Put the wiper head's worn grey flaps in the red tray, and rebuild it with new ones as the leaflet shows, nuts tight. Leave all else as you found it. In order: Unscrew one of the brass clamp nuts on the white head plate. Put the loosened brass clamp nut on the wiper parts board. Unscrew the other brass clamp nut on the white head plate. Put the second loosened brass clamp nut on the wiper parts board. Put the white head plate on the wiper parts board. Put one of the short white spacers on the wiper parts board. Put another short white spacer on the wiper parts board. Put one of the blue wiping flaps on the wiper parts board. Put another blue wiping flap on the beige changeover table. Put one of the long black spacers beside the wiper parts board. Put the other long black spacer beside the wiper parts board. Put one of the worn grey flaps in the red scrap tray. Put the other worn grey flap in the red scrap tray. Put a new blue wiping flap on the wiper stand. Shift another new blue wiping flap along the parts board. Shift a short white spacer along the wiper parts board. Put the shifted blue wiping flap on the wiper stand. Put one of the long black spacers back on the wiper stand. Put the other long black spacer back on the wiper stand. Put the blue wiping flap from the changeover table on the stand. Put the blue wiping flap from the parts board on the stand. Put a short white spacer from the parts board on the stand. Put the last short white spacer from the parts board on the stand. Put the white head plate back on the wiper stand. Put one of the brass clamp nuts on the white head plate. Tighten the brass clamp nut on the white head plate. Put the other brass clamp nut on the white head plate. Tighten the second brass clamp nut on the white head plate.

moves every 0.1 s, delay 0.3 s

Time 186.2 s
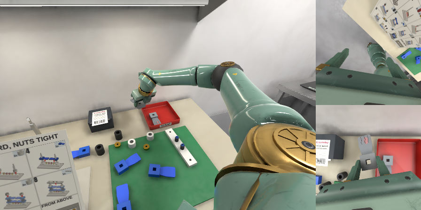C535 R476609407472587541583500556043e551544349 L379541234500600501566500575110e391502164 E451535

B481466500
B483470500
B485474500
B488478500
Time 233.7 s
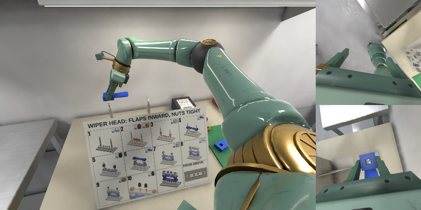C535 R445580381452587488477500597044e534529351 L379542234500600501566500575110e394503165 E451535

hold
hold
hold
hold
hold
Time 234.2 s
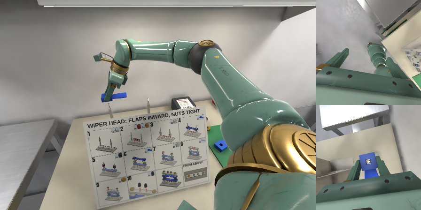C535 R445581381451587488476500597044e533529351 L379542234500600501566500575110e393503165 E451535

R500499500
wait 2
R501507498
R501516497e501503501
R501523499
R501527500
R501534499
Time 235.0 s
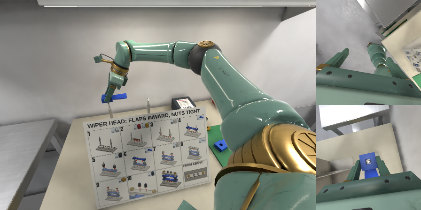C535 R445584381451587488476500597044e533530351 L379542234500600501566500575110e393503165 E451535

R500540500
R500543500
R500543501
R500538501
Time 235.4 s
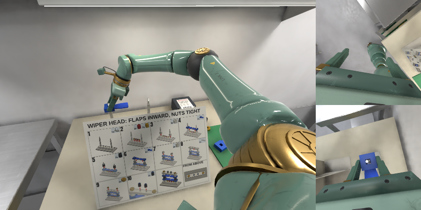C535 R445597381452587488476500597044e533534351 L379542234500600501566500575110e393503165 E451535

R501531501
R501523501
R500515501
R500508501
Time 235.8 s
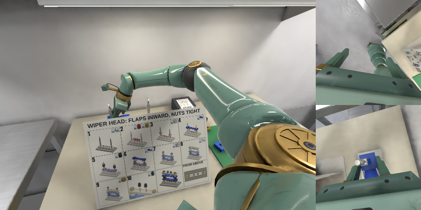C535 R445614381452587488476500597044e530544351 L379542234500600501566500575110e393503165 E451535

hold
hold
R501500501500500500521
hold
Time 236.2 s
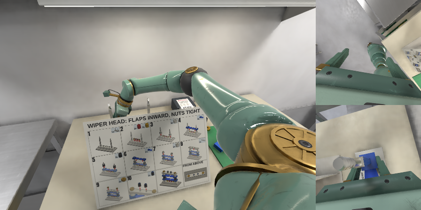C535 R445620381451587488476500597044e529548351 L378542234500600501566500575110e393503165 E451535

hold
hold
R500499499
hold
hold
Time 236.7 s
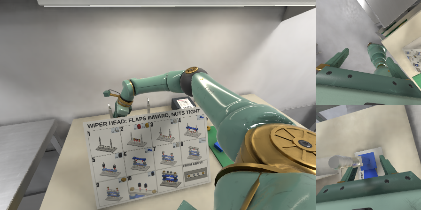C535 R445620381451587488476500597065e529548351 L379542234500600501566500575110e393503164 E451535

hold
R501487500
R501474500
R505467500500499500500
R512464501500498500500
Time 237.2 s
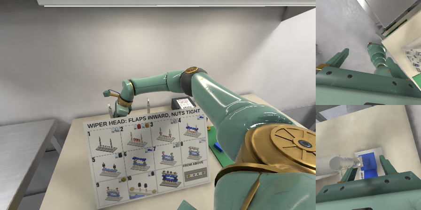C535 R445620381451587488476500597065e529548351 L379542234500600501566500575110e393503165 E451535

R526462503500495500500
R539461504500493500500
R548462504500491500500e539482498
R553465504499490500497e540484495
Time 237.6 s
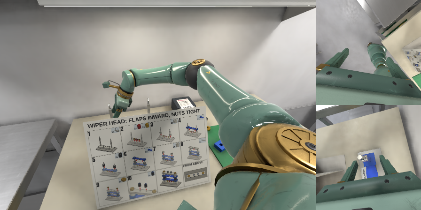C535 R447607381451587488475500597065e534541352 L379542234500600501566500575110e394503165 E451535

R556470503499489500507
R558474503499488499504
R561480503500488499500
R562485502500488499505
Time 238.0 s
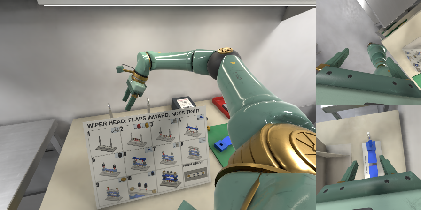C535 R467591383453586483464499593065e550534351 L379541234500600501566500575110e393503165 E451535

R563491501499488499500
R564498500499488499500
R563507499500488499500
R562515498500488500500
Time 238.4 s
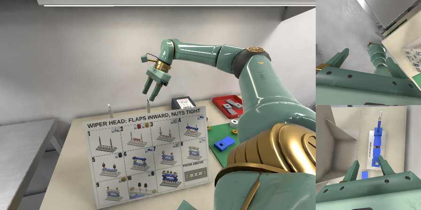C535 R492582384457587475448499586057e567533346 L379542234500600501566500575110e393503165 E451535

R558524497499489500500
R554533497499490499500
R548542497500491499500
R541548497500492499500
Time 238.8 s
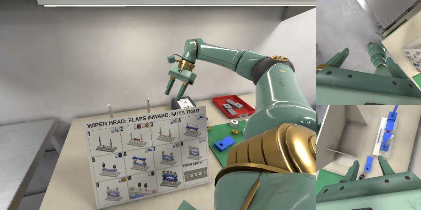C535 R519584384461586468435499576057e580538341 L379542234500600501566500575110e393503165 E451535

R533550498500494499500
R525548498500495499500
R518539498
R511527499501498500500
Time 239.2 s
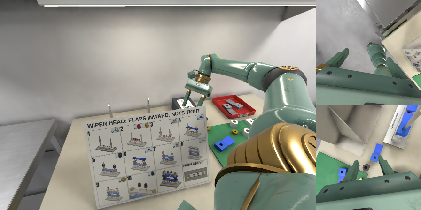C535 R540602382466586462425500566057e585543337 L379542234500600501566500575110e393503165 E451535

R505513500501499500500
R502504500
hold
hold
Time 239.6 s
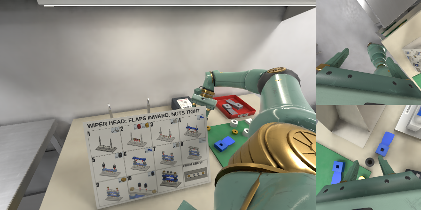C535 R548619381469586460421500562057e583544338 L379542234500600501566500575110e393503164 E451535

hold
hold
hold
R499499499
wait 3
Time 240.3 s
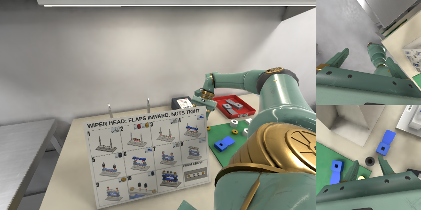C535 R549620381469587461421500562057e583544339 L379542234500600501566500575110e393503165 E451535

R500509500
R500519499
R499526499
R499529500
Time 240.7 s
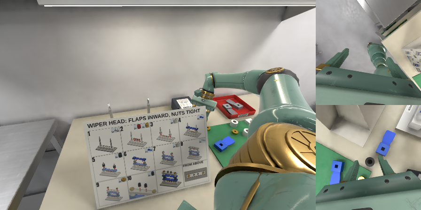C535 R548621381469587461421500562057e582544339 L379542234500600501566500575110e393503165 E451535

R500525500
R501517500e494510502
R500508500
hold
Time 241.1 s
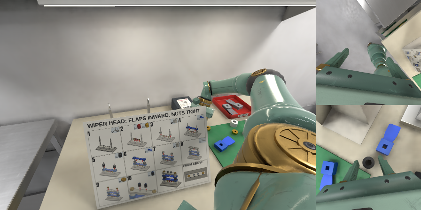C535 R548632381469586460421500562057e578546342 L379542234500600501566500575110e393503165 E451535

hold
R500499500500500500460
R500500500500500500460
R501500499500500500461
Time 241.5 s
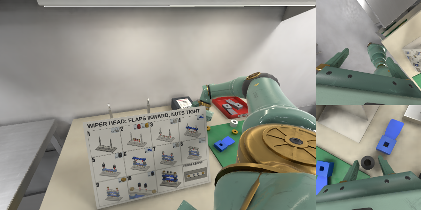C535 R548635381469587461421500562057e576549342 L379542234500600501566500575110e393503165 E451535

hold
R500500500
hold
hold
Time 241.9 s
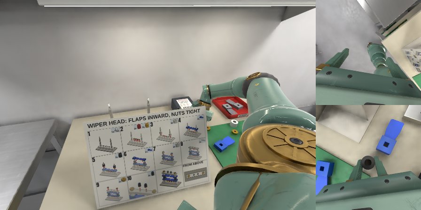C535 R548635381469587461421500562035e576549342 L379542234500600501566500575110e393503165 E451535

hold
R499489500500501500500
R496476500500502500500
R486463502500504500500
R476455503500507500500
R468453504500510500500
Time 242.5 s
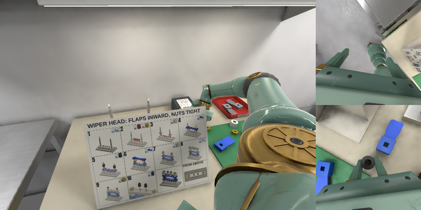C535 R548633381469587461422500562035e577548342 L379542234500600501566500575110e393503164 E451535

R463453505499512500500
R460454506499512501500
R458456507499513501500
R457459507500514500500
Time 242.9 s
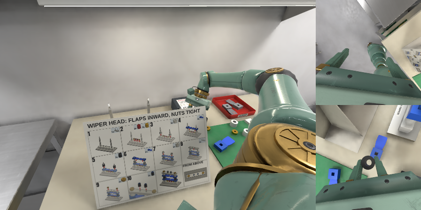C535 R538616383465587465429500570035e583544339 L379542234500600501566500575110e393503165 E451535

R455460507500514500500
R453461507500514501500
R452464507500515501500
R452470508500515500500e478488511
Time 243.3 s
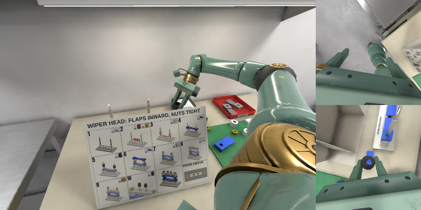C535 R520597386459587472444500583035e580541340 L379542234500600501566500575110e393503165 E451535

R455476507500515500500e476488511
R464486506500512501500e481493508
R475496504500508501500e488498505
R488500502500505500500e495499502
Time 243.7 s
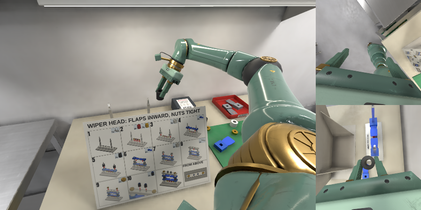C535 R497581390453587483466500594035e569536346 L378542234500600501566500575110e393503165 E451535

R497500501e499499500
hold
hold
hold
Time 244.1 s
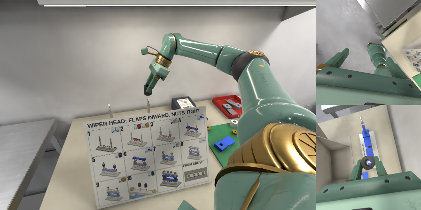C535 R488578392452587488477500597035e565535347 L379542234500600501566500575110e394503164 E451535

hold
hold
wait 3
R501508498
R501518496
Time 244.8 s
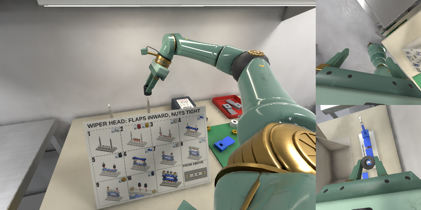C535 R488578392452587488477500597035e565535347 L379542234500600501566500575110e393503165 E451535

R501526497
R500532499
R500540499
R500545500
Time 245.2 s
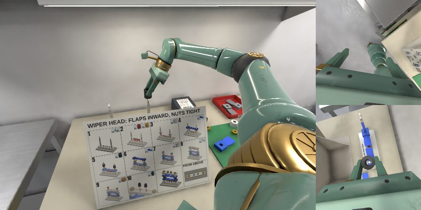C535 R488585391452587488477500597035e566537347 L379542234500600501566500575110e393503165 E451535

R500543500
R501537500
R501528499
R500518499
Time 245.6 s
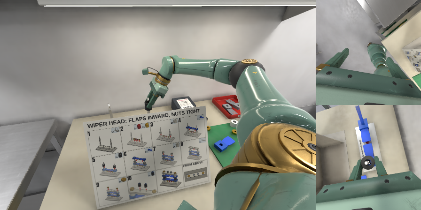C535 R488601391452587488476501597035e565541347 L379542234500600501566500575110e393503165 E451535

R500509500
hold
hold
hold
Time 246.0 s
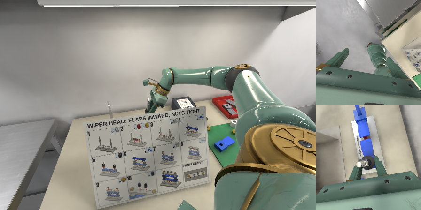C535 R488612391452587488476500597035e564545348 L379542234500600501566500575110e393503165 E451535

R501500500500500500521
hold
hold
hold
hold
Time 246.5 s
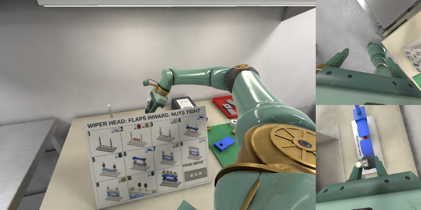C535 R488612391452587488476500597044e564545348 L379542234500600501566500575110e393503165 E451535

hold
R500487499
R502476500500501500500
R511474504500506500500
R523480509500512500500
R540491515500521500500
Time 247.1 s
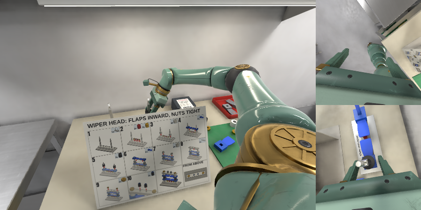C535 R488609391451587488477500597056e565544347 L379542234500600501566500575110e394503164 E451535

R554501518500529500500
R561508518500532500500
R562512516500532500500
R563515513500533500500
